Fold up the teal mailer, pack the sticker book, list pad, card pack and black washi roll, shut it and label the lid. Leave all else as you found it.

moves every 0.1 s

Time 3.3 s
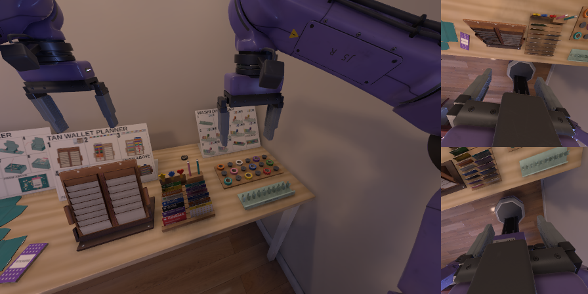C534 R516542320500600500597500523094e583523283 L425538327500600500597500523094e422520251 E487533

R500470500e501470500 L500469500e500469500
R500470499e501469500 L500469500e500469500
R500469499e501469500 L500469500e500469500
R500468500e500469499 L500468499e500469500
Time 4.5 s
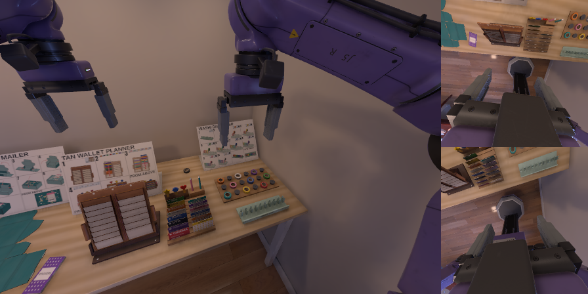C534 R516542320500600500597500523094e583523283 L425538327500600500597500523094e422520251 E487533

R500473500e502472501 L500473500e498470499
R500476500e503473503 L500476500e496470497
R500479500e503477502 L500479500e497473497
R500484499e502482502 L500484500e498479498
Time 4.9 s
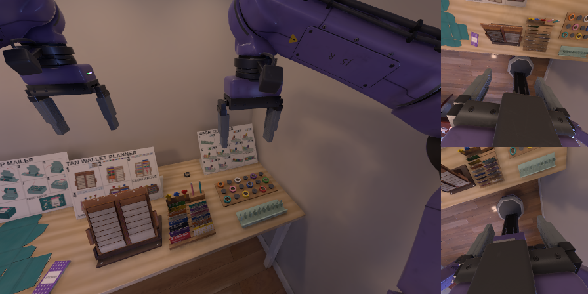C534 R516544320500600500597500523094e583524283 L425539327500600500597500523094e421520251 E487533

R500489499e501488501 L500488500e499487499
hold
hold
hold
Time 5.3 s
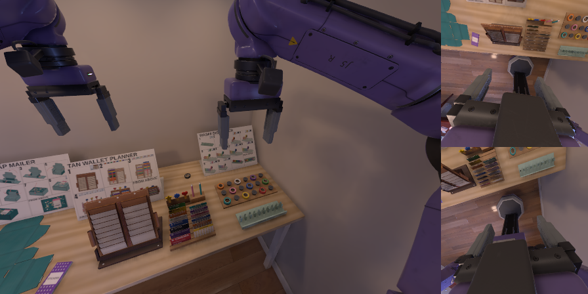C534 R516544320500600500597500523094e584523284 L425540327500600500597500523094e421519251 E487533

hold
E502502
R500499500 E515517
E536541
E553560
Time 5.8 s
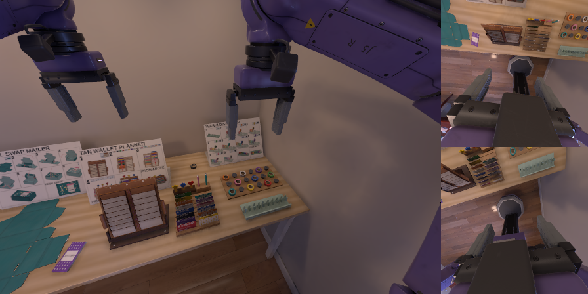C538 R523542319500600500599500515094e588521278 L433538333500600500599500515094e423517257 E491538

E553559
hold
hold
hold
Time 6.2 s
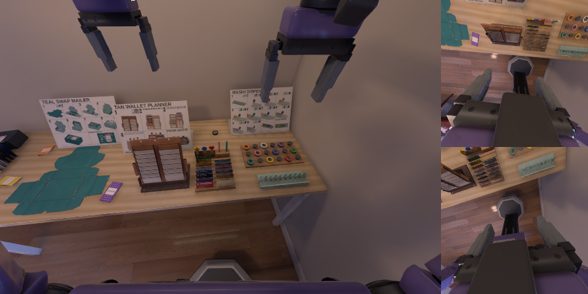C548 R537539317500600500600500500094e594518266 L450534344500600500600500500094e428513271 E500548

hold
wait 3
B500500501
B499500505
B499500512
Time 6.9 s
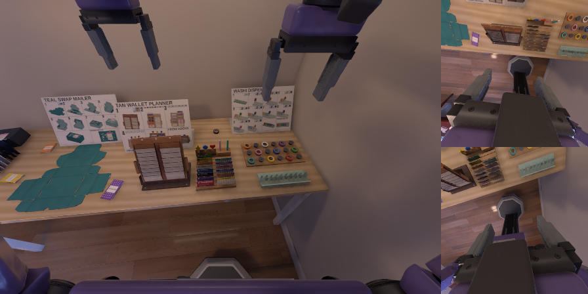C548 R537538317500600500600500500094e594518266 L450534345500600500600500500094e428513271 E500548

B498500521
L498500499 B497500529
B495500536
R498499499 B495500543
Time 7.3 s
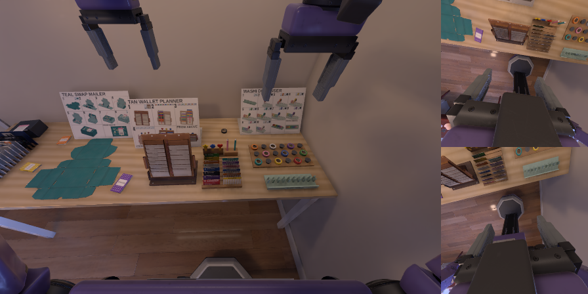C548 R537538317500600500600500500094e594517265 L450534345500600500600500500094e428513271 E500548

B494500550
L499499499 B493500556
B492500562
B492500567
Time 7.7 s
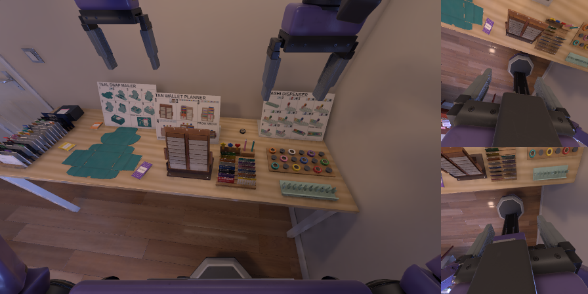C548 R537538317500600500600500500094e594517266 L450534344500600500600500500094e428513271 E500548

B492499573
R499500500 L499500499 B491499577
R499500500 B491499581
B490499583
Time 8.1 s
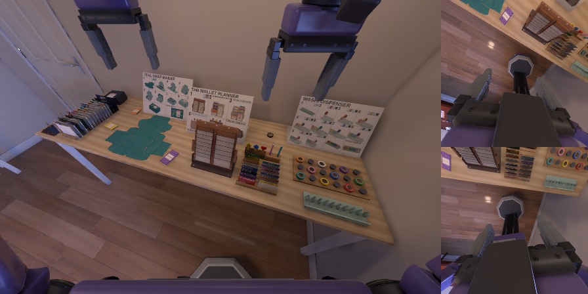C548 R537538317500600500600500500094e594517266 L450534344500600500600500500094e428513271 E500548

B490499586
B489499588
B489499590
B489499591
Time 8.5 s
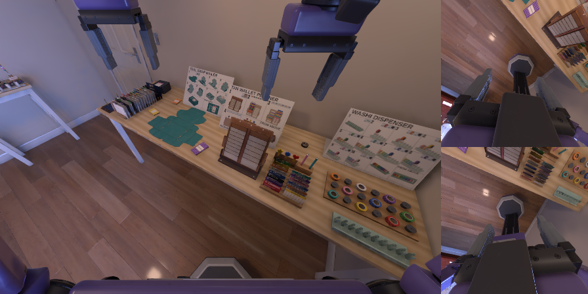C548 R537538317500600500600500500094e594517266 L450534344500600500600500500094e428513271 E500548

B489499590
L500499499 B490499589
B490499588
B490499586
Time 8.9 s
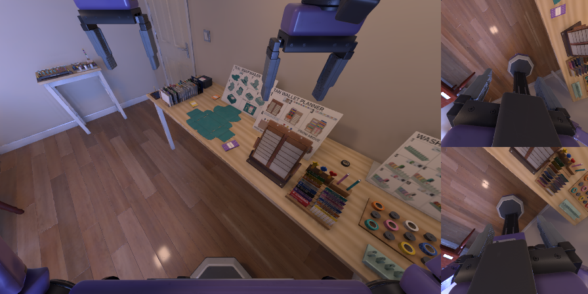C548 R537538317500600500600500500094e594517266 L450534344500600500600500500094e428513271 E500548

B490499583
L500500499 B491499579
B491499575
B491499570
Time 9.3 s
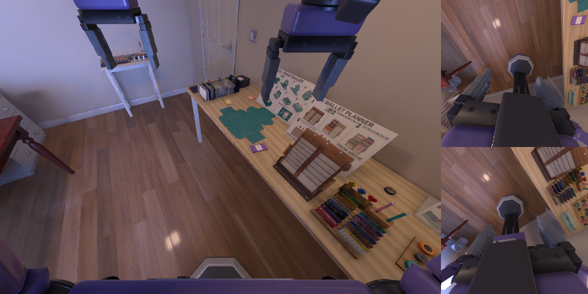C548 R537538317500600500600500500094e594517266 L450534344500600500600500500094e428513271 E500548

B492499565
B493499559
B494499553
L502500501 B495499547
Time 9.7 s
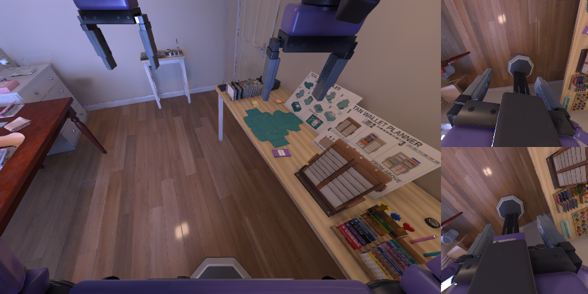C548 R537538317500600500600500500094e594517266 L450534344500600500600500500094e428513271 E500548

R501500500 B496499540
B496499533
R502500500 B497500526
B498500518
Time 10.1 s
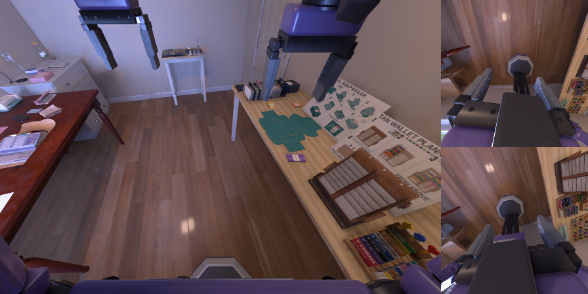C548 R537538317500600500600500500094e594517266 L450534344500600500600500500094e428513271 E500548

L502499500 B499500510
B500500504
B504500501
R501500500 B510500500
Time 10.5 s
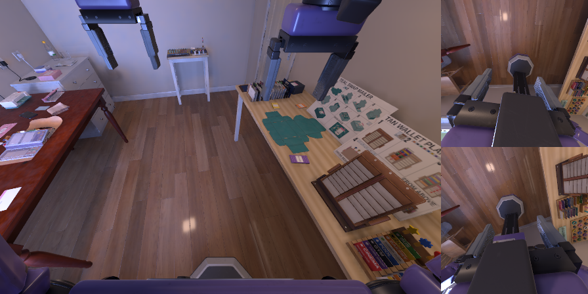C548 R537538317500600500600500500094e594517266 L451534345500600500600500500094e429513271 E500548

B517500500
B523500501
B528500501
B533500502
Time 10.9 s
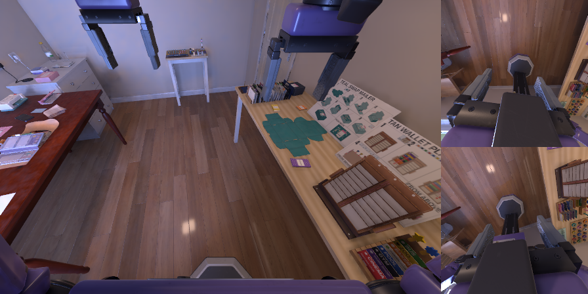C548 R537538317500600500600500500094e595517266 L450534345500600500600500500094e429513271 E500548

B539500502
B544500502
B549500501
B554500501
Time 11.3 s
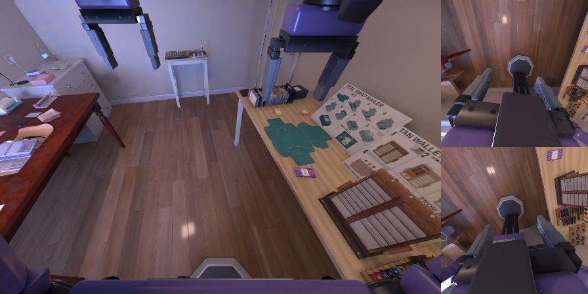C548 R537538317500600500600500500094e594517266 L450534345500600500600500500094e429513272 E500548

B558500500
B562500500
B565500500
B569500500
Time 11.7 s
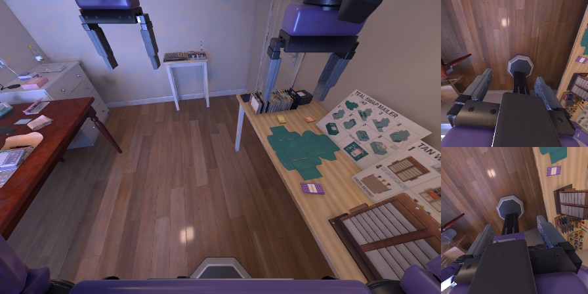C548 R537538317500600500600500500094e595517266 L450534345500600500600500500094e429513271 E500548

B572500500
B574500499
B576500499
B578500499
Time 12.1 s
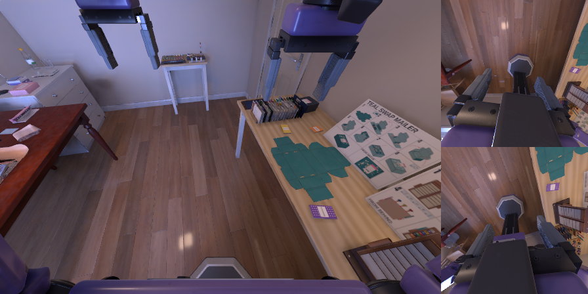C548 R537538317500600500600500500094e595517266 L450534345500600500600500500094e429513271 E500548

B579500500
B579500500
B579500500
B580500500
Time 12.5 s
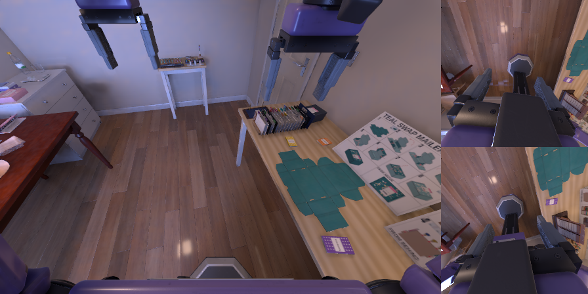C548 R537538317500600500600500500094e595517266 L450534345500600500600500500094e429513271 E500548

B579500500
B578500500
B576500500
B574500500
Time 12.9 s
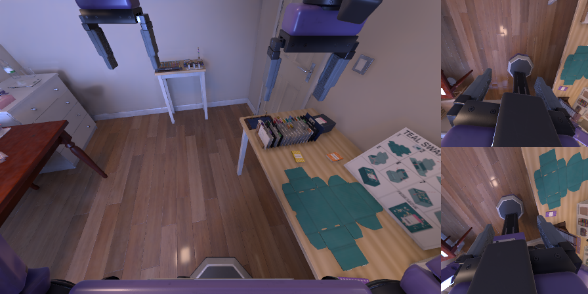C548 R537538317500600500600500500094e594517265 L450534345500600500600500500094e429513271 E500548

B572500499
B569500499
B566500500
L500500499 B562500500
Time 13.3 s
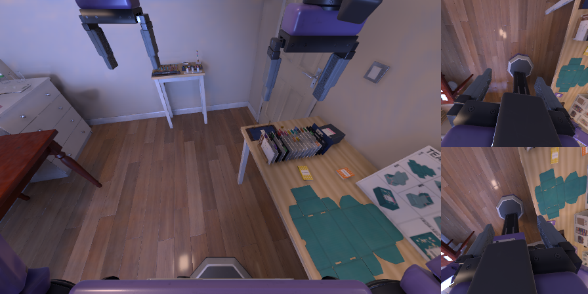C548 R537538317500600500600500500094e594517265 L450534345500600500600500500094e429513271 E500548

B558500500
B554500500
B549500500
B544500500
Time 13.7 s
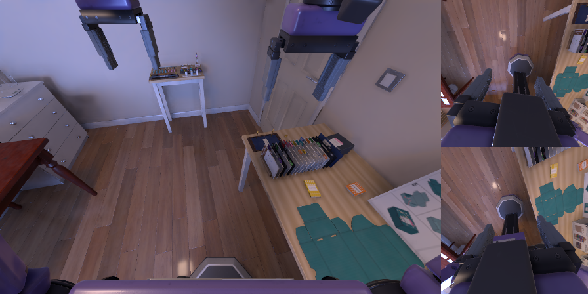C548 R537538317500600500600500500094e595517265 L450534344500600500600500500094e429513271 E500548

B539500500
B534500500
B528500500
B522500500
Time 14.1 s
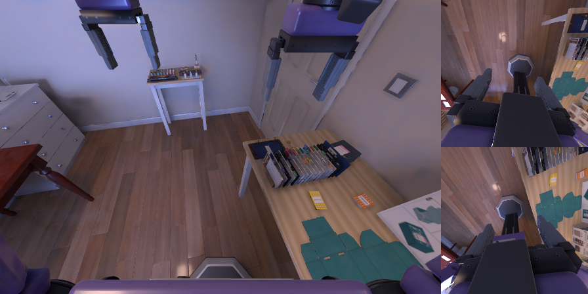C548 R537538317500600500600500500094e594517265 L450534344500600500600500500094e429513270 E500548

B517500499
B511500499
hold
B501500496
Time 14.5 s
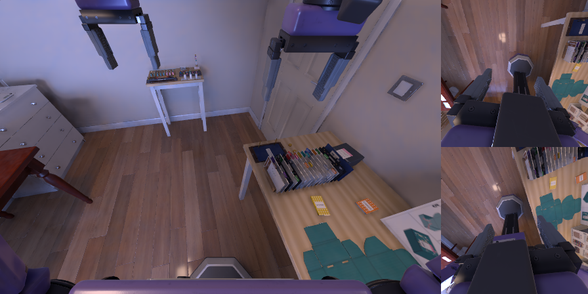C548 R537538317500600500600500500094e594517265 L450534344500600500600500500094e429513270 E500548

B500500489
B500500481
B500500472
B500500465
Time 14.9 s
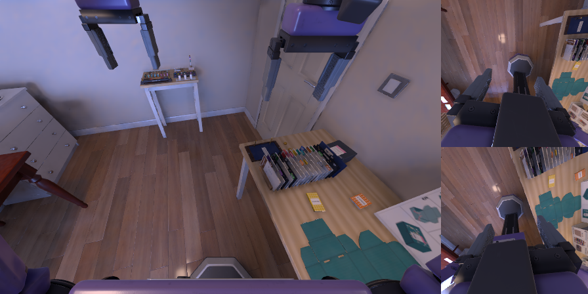C548 R537538317500600500600500500094e595517266 L450534345500600500600500500094e429513271 E500548

R502500501 L502500501 B500500457
B500500451
B500500444
R501500499 B500500438
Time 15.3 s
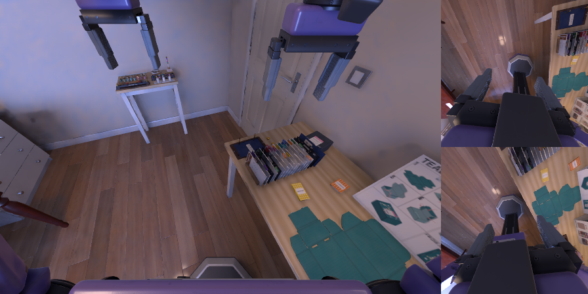C548 R537538317500600500600500500094e595517266 L451534345500600500600500500094e429513271 E500548

R501500499 L501500500 B500500432
B500500426
L502500500 B500500422
B500500418
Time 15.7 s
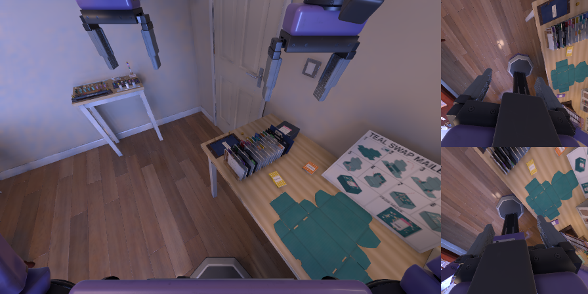C548 R537538317500600500600500500094e595517265 L451534345500600500600500500094e429513271 E500548

R501500499 B500500416
B500500413
B500500411
B500500410
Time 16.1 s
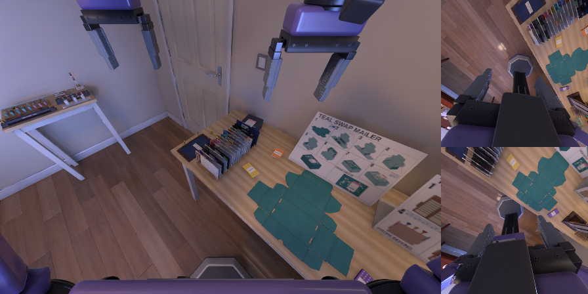C548 R538538317500600500600500500094e595517265 L451534345500600500600500500094e429513271 E500548

B500500410
B500500411
B500500412
R500499499 B500500415
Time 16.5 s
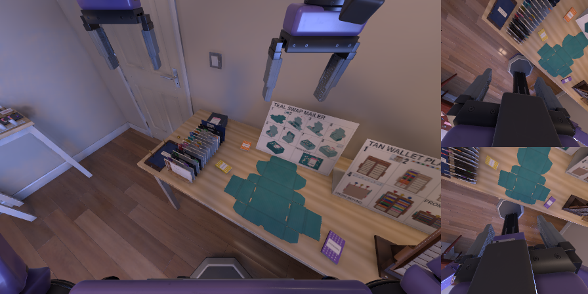C548 R538538317500600500600500500094e595517265 L451534345500600500600500500094e429513271 E500548

B500499418
B500499421
B500499425
B500499430
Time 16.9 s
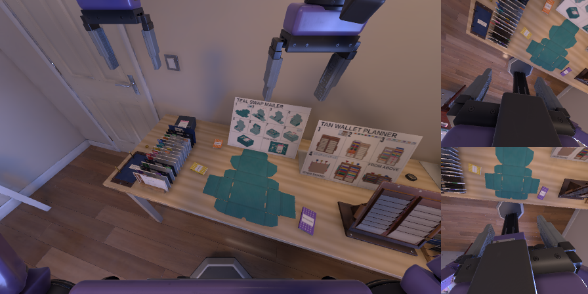C548 R538538317500600500600500500094e595517265 L451534345500600500600500500094e429513271 E500548

B500499436
B500499443
R499500500 B499499450
L498500500 B499499457
